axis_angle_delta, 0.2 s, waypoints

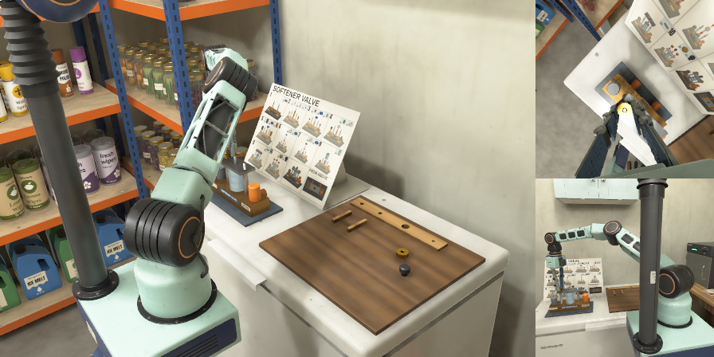R 446 498 162, 0 0 -100, 88 -48 0, 27. Base. Camera -235 -722 784, 50 73 -46, 81 -59 -7

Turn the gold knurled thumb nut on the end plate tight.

position: -0.1 0.0 0.0; rotation: 0.00 0.00 -1.00 34.4; gripper: 0.0
base: 0.0 0.0 0.0
